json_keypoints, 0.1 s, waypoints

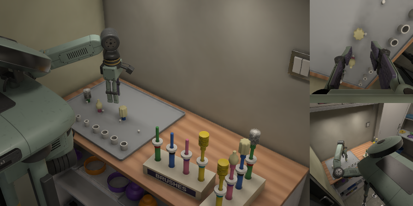R 618 137 128, 0 -1 -100, -88 -47 0, 44. Base. Camera -240 -874 993, 60 56 -57, 67 -74 -2
{"arm": {"points": [618.3, 138.2, 248.1, 646.4, 152.3, 128.0, 590.0, 122.4, 128.3]}, "base": [0.0, 0.0, 0.000]}

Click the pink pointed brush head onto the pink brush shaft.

{"arm": {"points": [608.2, 223.1, 223.1, 636.6, 237.8, 103.1, 580.2, 207.8, 103.1]}, "base": [0.4, 0.3, 0.000]}
